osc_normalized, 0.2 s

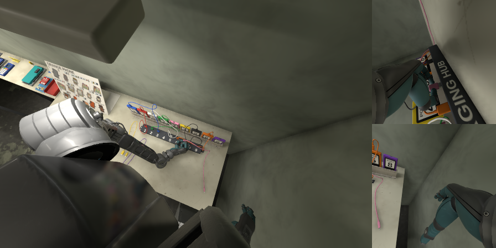R 251 -266 257, -1 0 -100, 100 0 -1, 96, tips 15 -12 123, 21 106 124, 4 106 125, -13 107 122. L 295 197 57, 78 57 -27, -60 80 -6, 4, tips 16 -33 107, 18 -59 109, 6 -45 63, -10 -43 56. Base. Camera 191 42 970, 19 25 -95, 80 -59 0

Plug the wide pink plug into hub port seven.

[0.000, 0.000, 0.000, 0.000, 0.000, 0.000, -1.00, 0.000, 0.000, 0.000, 0.000, 0.000, 0.000, 0.000, 0.000, 0.000, 0.000, 0.000, 0.000, 0.009, -0.002, 0.039, 0.000, 0.000, 0.000, 1.00, 0.000, 0.000, 0.000, 0.000, 0.000, 0.000, 0.000, 0.000, 0.000, 0.000, 0.000, 0.000, 0.000, 0.000, 0.000]
